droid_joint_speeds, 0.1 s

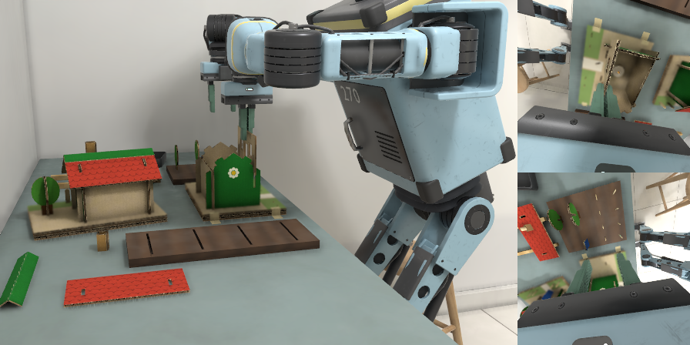R joints 107 59 -73 127 95 -102 -22, 390 -255 188, -1 -1 -100, -100 0 1, 47. L joints 112 12 -85 108 89 -94 6, 386 -19 152, 0 0 -100, 100 0 0, 3. Torso joints 430. Base. Camera 695 1144 361, -27 -93 -24, -96 28 1

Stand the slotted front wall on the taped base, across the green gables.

[0.00, 0.00, 0.00, 0.00, 0.00, 0.00, 0.00, 0.58, -0.13, 0.02, -0.11, 0.01, -0.16, 0.09, -0.02, 1.00, 0.000, 0.000, 0.000, 0.00]
